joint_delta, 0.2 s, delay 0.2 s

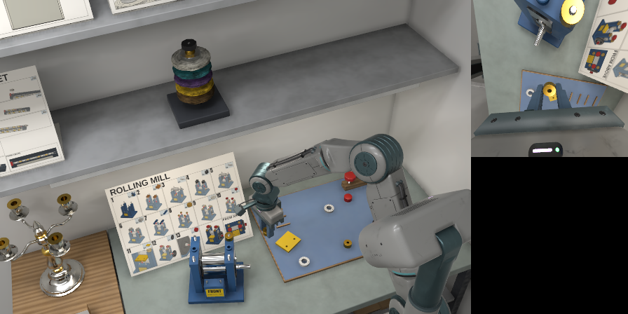R joints 2 35 35 103 -25 50 -61, 524 202 154, 0 0 -100, 97 26 0, 25. Torso joints 580. Base. Camera -442 553 1417, 71 -20 -68, -33 -94 -6

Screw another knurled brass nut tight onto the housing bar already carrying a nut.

R500511593483456552257475 B500500500
